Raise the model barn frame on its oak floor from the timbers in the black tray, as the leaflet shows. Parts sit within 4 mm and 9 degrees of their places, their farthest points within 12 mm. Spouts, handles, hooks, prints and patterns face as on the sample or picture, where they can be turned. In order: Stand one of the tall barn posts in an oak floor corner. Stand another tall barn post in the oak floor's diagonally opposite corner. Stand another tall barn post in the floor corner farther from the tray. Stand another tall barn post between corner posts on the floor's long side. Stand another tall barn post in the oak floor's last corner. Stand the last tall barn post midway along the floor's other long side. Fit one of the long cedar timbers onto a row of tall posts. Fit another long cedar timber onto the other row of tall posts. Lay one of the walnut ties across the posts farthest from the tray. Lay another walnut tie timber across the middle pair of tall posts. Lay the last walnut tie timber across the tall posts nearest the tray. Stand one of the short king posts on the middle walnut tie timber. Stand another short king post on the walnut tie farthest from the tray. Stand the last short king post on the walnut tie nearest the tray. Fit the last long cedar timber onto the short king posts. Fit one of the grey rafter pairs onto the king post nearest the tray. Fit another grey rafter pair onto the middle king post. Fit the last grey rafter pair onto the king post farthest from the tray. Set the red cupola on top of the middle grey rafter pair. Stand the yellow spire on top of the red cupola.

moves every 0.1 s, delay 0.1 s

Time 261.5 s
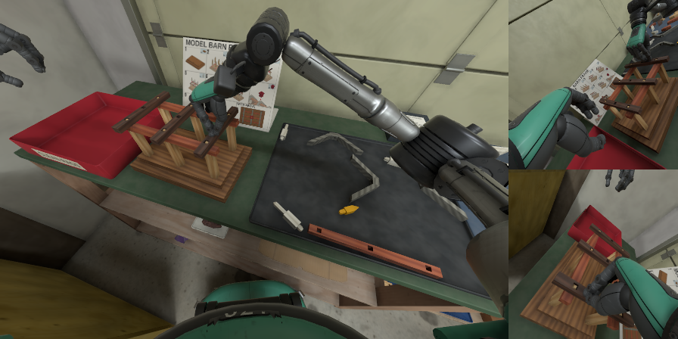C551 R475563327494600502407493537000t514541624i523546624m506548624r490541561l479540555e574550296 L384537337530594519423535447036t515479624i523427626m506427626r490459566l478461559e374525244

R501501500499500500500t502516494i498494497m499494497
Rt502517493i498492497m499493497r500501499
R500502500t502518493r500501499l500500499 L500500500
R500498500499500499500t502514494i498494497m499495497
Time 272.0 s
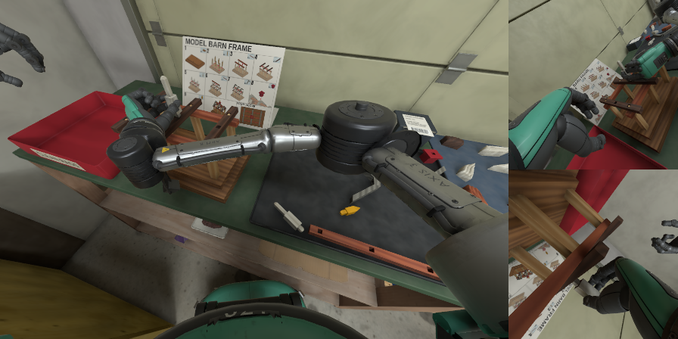C551 R449556342534502594407512534015t516536626i521566628m504564627r490540566l479539560e537544298 L384537337530594518423535447036t515479624i523427626m506427626r490459566l478461559e374525243

hold
R500502499
hold
hold
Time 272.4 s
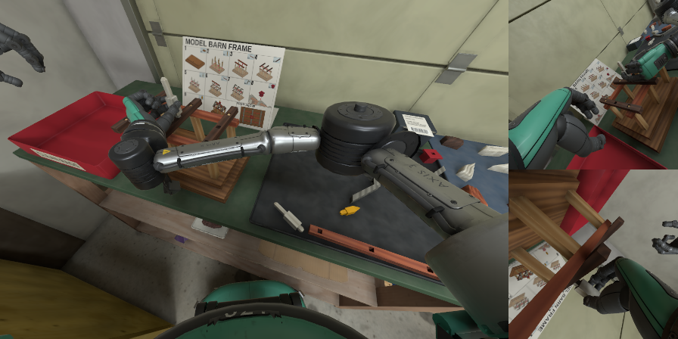C551 R449556342535502594407512534015t515536626i521566628m504564627r490540566l479539560e537545298 L384537337530594518423535447036t515479624i523427626m506427626r490459566l478461559e374525243

R501500500t498502499i500496500m500493498
R501499500500500500500t501500500i501500500m500499500
Rt500499500i500501500m500501500
R500498500t500500499i499502500m500503500
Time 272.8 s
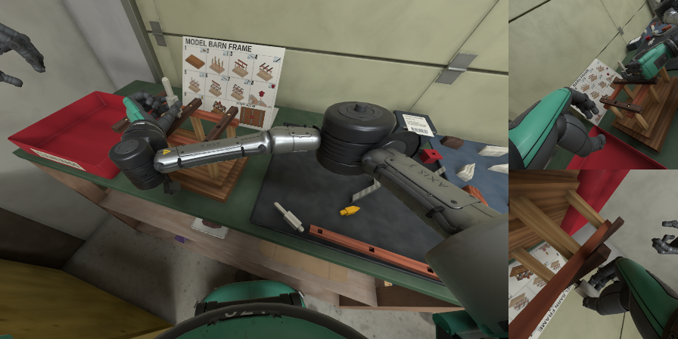C551 R449556342534502594407512534017t516533627i522567628m504564627r490540566l479539560e537545298 L384537337530594518423535447036t515479624i523427626m506427626r490459566l478461559e374525243

R500495500501500502500t499499500i499503500m500503500
R499491501502501504500t499498500i499503500m500503500
R498486502503501505500t499491499i501504498m501506499
R497483503504501506500t500491498i502504498m501507498
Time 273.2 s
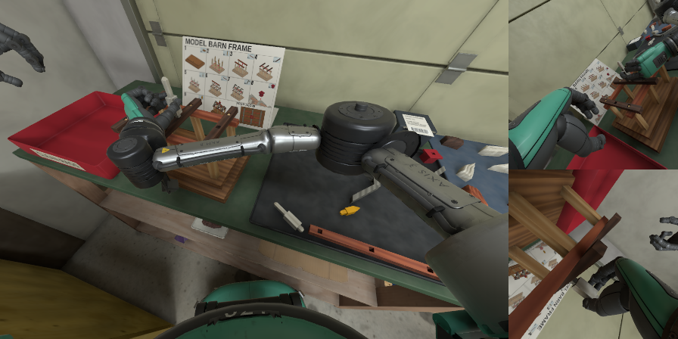C551 R449554342535501594407508535022t515532626i520570628m504568627r490540566l479539560e537545298 L384537337530594518423535447036t515479624i523427626m506427626r490459566l478461559e374525243

R498484503504501506500t500494498i503500498m502503498
R499488502503501505500i502498499m501499499
Rm501496500
Rt500501500i500498500
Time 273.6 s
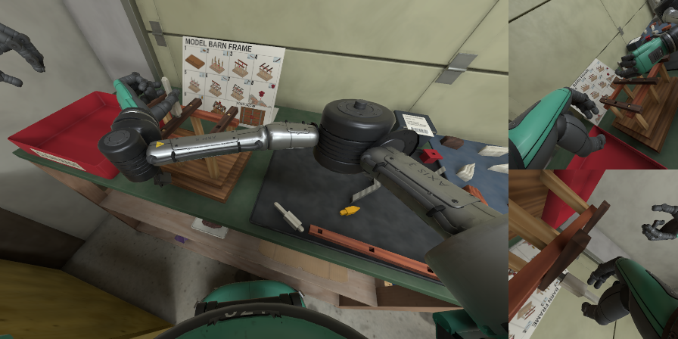C551 R448548343536500593407499536031t515524624i523570626m506571625r490540566l479539560e536544298 L384537337530594518423535447036t515479624i523427626m506427626r490459566l478461559e374525243

R500499500
hold
Rt501508500i498493500m498493500
Rt501512500i499495500m497494501
Rt501512500i499494500m498494501
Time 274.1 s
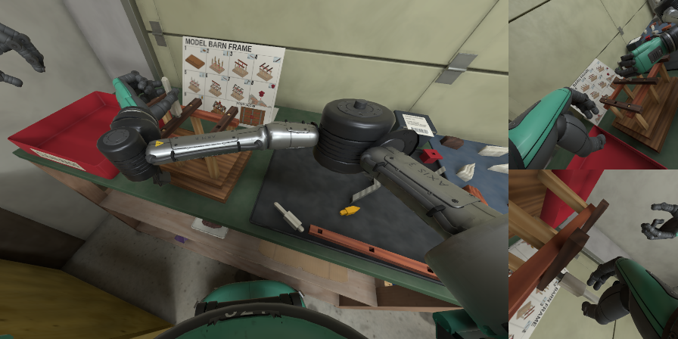C551 R448548343536500593407499536026t515527624i523568626m506568626r490540566l479539560e536544298 L384537337530594518423535447036t515479624i523427626m506427626r490459566l478461559e374525243

Rt500508500i499494500m500493499
Rt500505500
Rt500507499i499494500m500495499
Rt500510497i500494499m500494498
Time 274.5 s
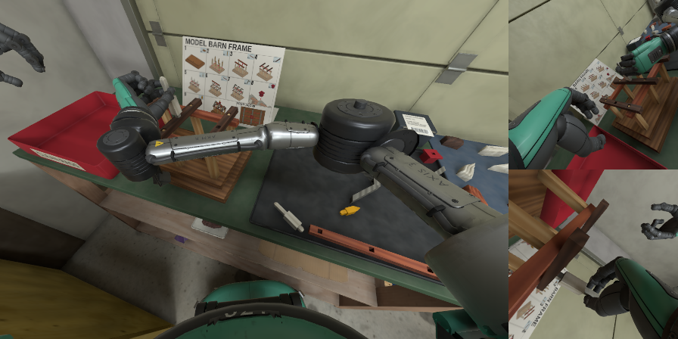C551 R448548343536500593407499536008t516537625i521560626m504560626r490540566l479539560e536544298 L384537337530594518423535447036t515479624i523427626m506427626r490459566l478461559e374525243

Rt500512496i500493499
Rt499511496i500492498
Ri500490497
Ri499489496
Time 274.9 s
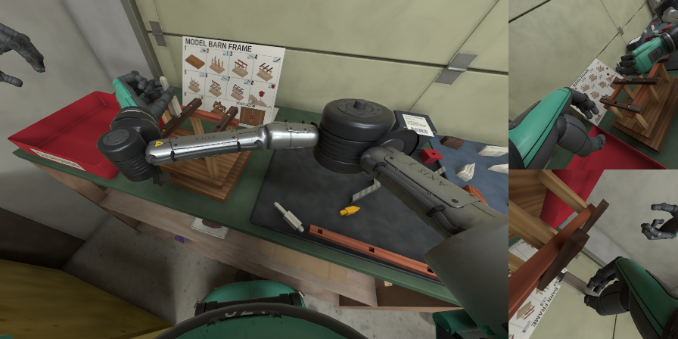C551 R448548343536500593407499536006t515538625i522558627m504559626r490540566l479539560e536544298 L384537337530594518423535447036t515479624i523427626m506427626r490459566l478461559e374525243

Rt499512495
hold
hold
R502500499501498501500
R503501498502497503500
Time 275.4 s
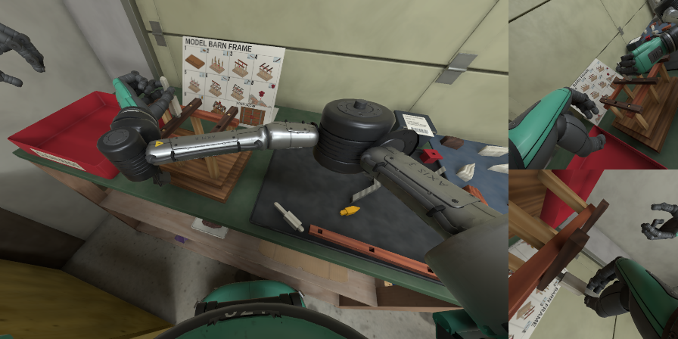C551 R448548343536500593407499536006t515537624i521557626m504558626r490540566l479539560e536544298 L384537337530594518423535447036t515479624i523427626m506427626r490459566l478461559e374525243

R503503498501497502500
R501505499500498501500
R501506500
R500508500500500500500
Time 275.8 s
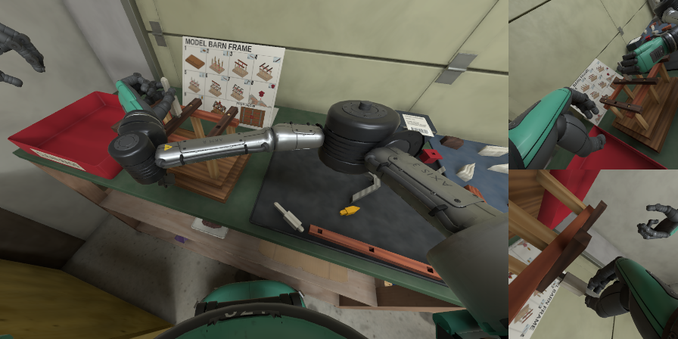C551 R448549343533499595406496533005t513537624i521557626m504558626r490540566l479539560e538544298 L384537337530594518423535447036t515479624i523427626m506427626r490459566l478461559e374525243

R500509500
R500510500
R501510501t503504500
R501511501t505506500
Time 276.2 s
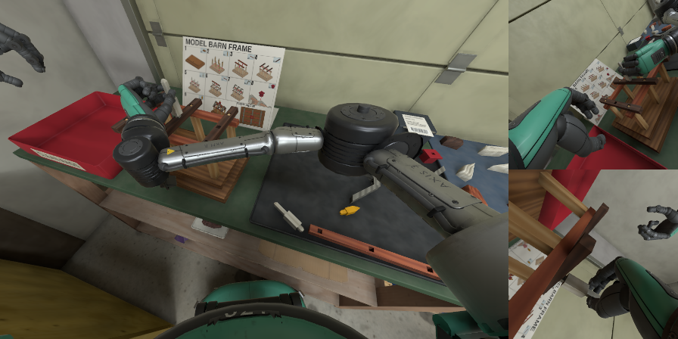C551 R448550343533498595406495532005t510538624i521557626m504558626r490540566l479539560e539546298 L384537337530594519423535447036t515479624i523427626m506427626r490459566l478461559e374525243

R501512501t507509500
R501513501t508513498i500492497
R501511501t508516496m500497499
R501510501t507516495
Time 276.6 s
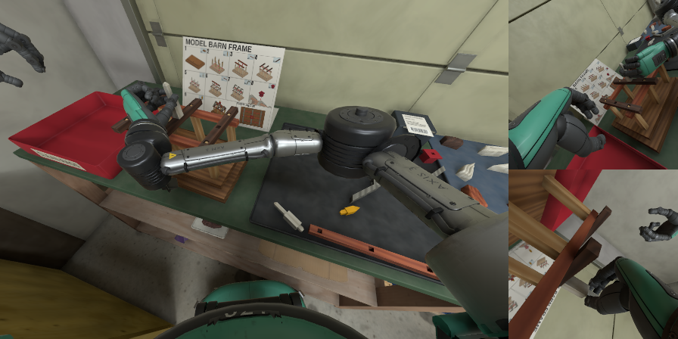C551 R448552343532498595406495532006t514536626i521556626m504558626r490540566l479539560e539547298 L384537337530594519423535447036t515479624i523427626m506427626r490459566l478461559e374525244

R501510501
hold
hold
R500505501499500499500t501500499i500495498m500498499 Lt500496500i500506499m500505499
R501501500500500500500t499500500i500499500m500499500e501496501
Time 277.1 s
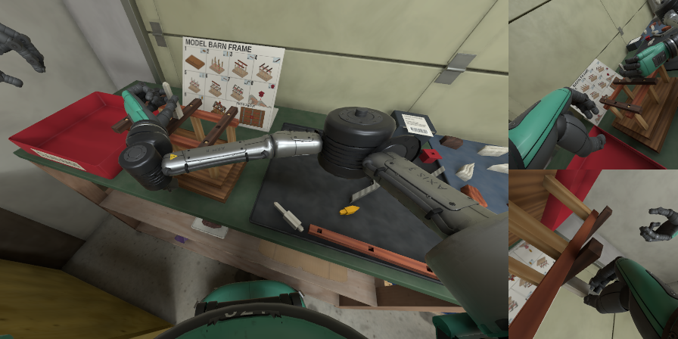C551 R449553343532498595406495532006t516538626i520558626m504559626r490540566l479539560e539547298 L384537337530594519423535447036t515479624i523427626m506427626r490459566l478461559e374525244

R501500500t500499500i500501500m500501500 Lt500496500i500505500m500504500
Rt500499500i500502500m500502500 Lt500494499i500502500m500503499r500500499
Rt500499500i500503500m500503500 Lt500499500m500501500r500501500
Rt500498500i500503500m500503500 Lt500496499i500502499m500503499r500500499
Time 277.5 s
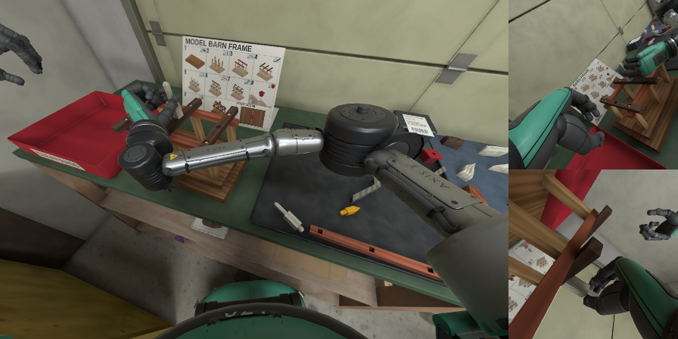C551 R449552342532498595406494532010t516536626i520559626m504561627r490540566l479539560e539546298 L384537337530594518423535447024t515473624i523433625m506433625r490459566l478461559e374525243

Rt500492499i501508499m500507499 Lt500502500i500499500m500499500r500500501
R500499500t500490499i502513499m501509499
R500493500i502511498m502505499 Lt500502501m500498501
R500485500t499496500i503503500m502501500 L502499499
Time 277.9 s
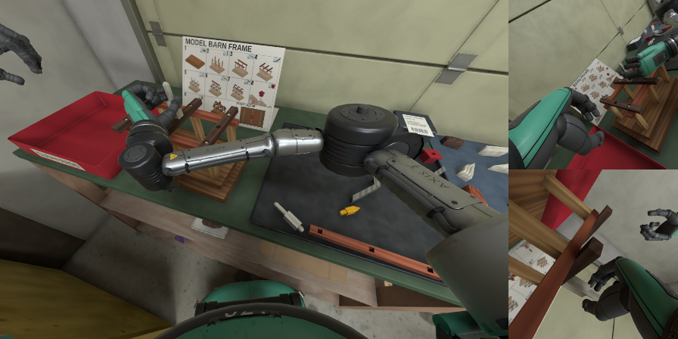C551 R449552342532498595406495532026t516528625i521569625m504569626r490540566l479539560e539546298 L384537337530594518423535447026t515473624i523433625m506433625r490460566l478461559e374525243

R500477499t499499500i502497500m502498500 L512494496498500503500
R502470499i501495501 L525489493495500506500
R508465500497499502500i500497500 L540485490492499510500
R518464502493499504500e517485505 L552485487489499513500
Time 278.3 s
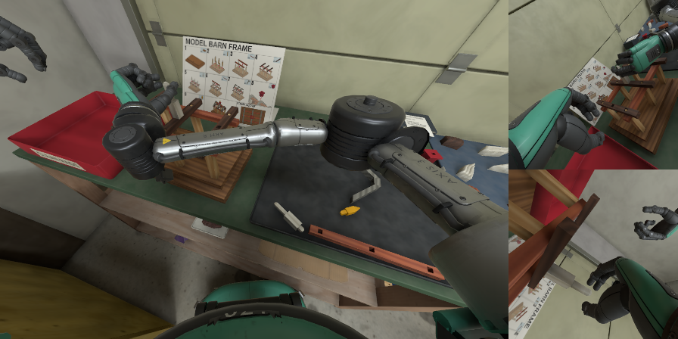C551 R449542342532498595405495532027t515526625i524568626m506568626r490540566l479539560e539543299 L390535335525596514421528445026t515474625i523432625m506432625r490460567l478461559e374525242

R534466503487498508500e533488505 L558487485488499515500
R548471505481497511500 L560491485487499515500
R558478506477496514500 L560494485488499514500
R561487506475496515500 L560497485488499514500e512484521
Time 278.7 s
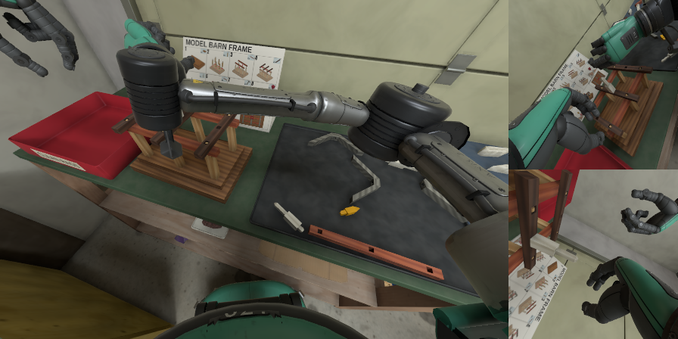C551 R464531344527522594405490530027t515526625i523567625m506568625r490540566l479539560e552539301 L412531328504600498419502442026t515474625i523432625m506432625r490460567l478461559e375521244

R562493507475497515500 L559499485488499513500e515482524
R563496507474497514500 L558502485489499512500e517483525
R563496508474496514500 L558506485491499510500e517485523
R563497508474496515500 L557510484493499508500e518486522
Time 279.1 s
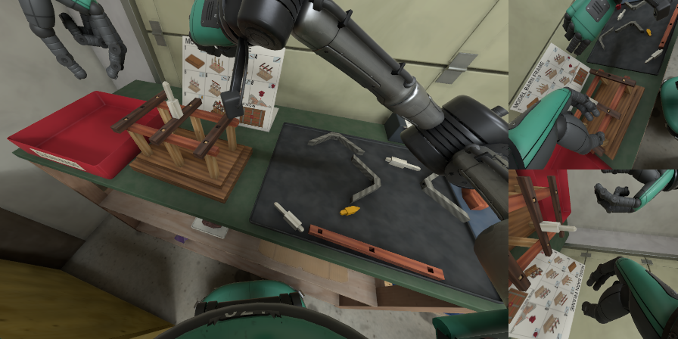C551 R489529345514557581407480530027t515526625i523567625m506568625r490540566l479539560e576543296 L435530321486597482422478442026t515474625i523432625m506432625r490460567l478461559e380514253

R563498508474496515500 L556513484496499506500
R563498508474496515500 L555516484498499504500
R562499508474496514500 L554519484
R562502509474496514500e528501476 L552522484501499499500e513497514
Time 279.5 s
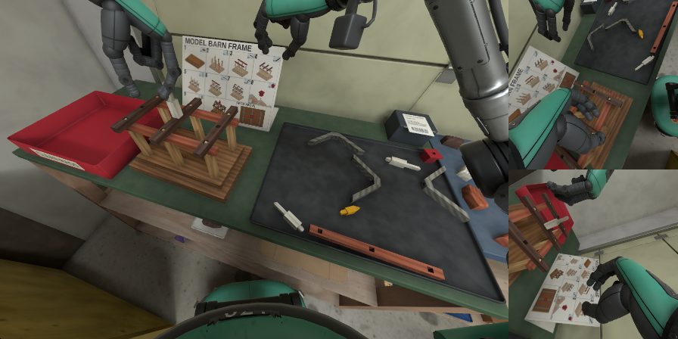C551 R514528347495583556410472533027t515526625i523567625m506568625r490540566l479539560e595546286 L458536314477595477425468442026t515474625i523432625m506432625r490460567l478461559e387509261

R561508509475496514500 L550524484503499496500e511499512
R558512508476496514500 L549526484505499495500e510500511
R546516505480497511500 L548530485506499494500e511502512
R532515504486498508500 L546532486506499494500
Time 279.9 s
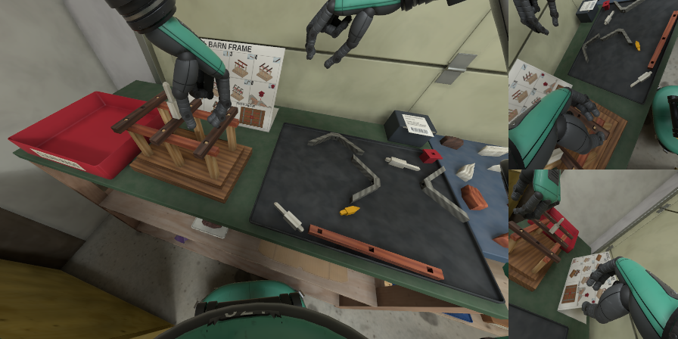C551 R537532349474594524414466539027t515526625i523567625m506568625r490540566l479539560e605547277 L479547308482596481424474440026t515474625i523432625m506432625r490460567l478461559e393509267

R516510502493499504500 L543535486506499493500
R505504501 L541538486506499493500
L538541487506499494500
L536544489505499495500
